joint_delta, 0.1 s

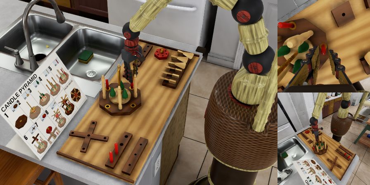R joints 6 23 37 86 0 34 24, 603 -58 114, 0 0 -100, -50 -87 0, 25. Torso joints 424. Base. Camera 94 1247 1385, 24 -67 -70, -94 -34 0

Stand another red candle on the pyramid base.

R499464483514499540510504
